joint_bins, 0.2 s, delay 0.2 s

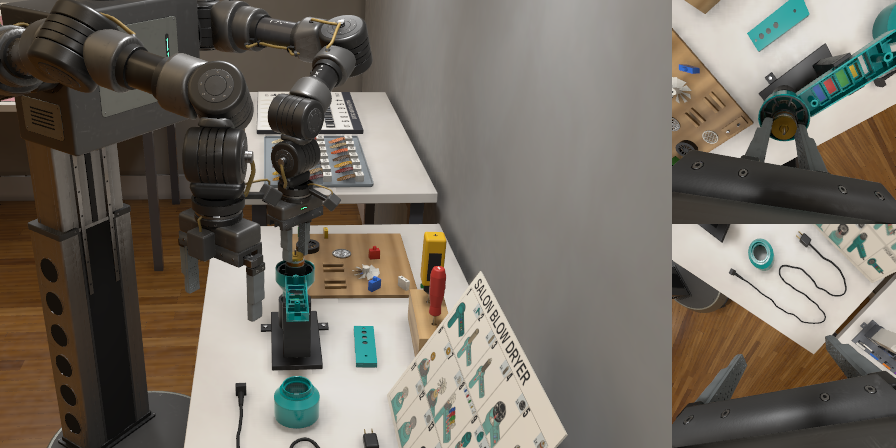R joints 110 20 -137 51 -69 39 -147, 670 -369 349, 0 0 -100, 100 -5 0, 110. L joints 92 6 -113 96 -67 0 -10, 480 57 183, -1 0 -100, -17 -98 0, 33. Torso joints 853. Base. Camera 1304 -1054 900, -50 76 -43, 83 56 2

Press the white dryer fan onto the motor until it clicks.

128 128 128 128 128 128 128 255 132 131 131 133 125 131 130 99 128 128 128 128
